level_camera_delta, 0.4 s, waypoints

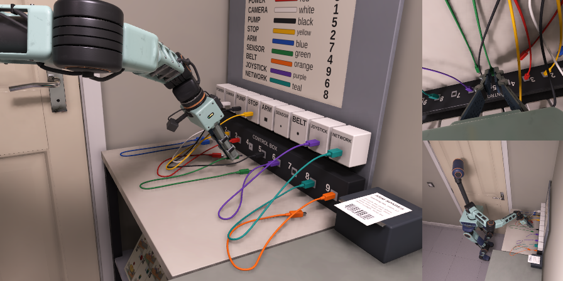R 56 354 923, 50 82 28, -48 0 88, 10. Base. Camera 405, 0 33 94, 100 -1 0

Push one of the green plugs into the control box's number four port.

R472450490500501500490 B500500500
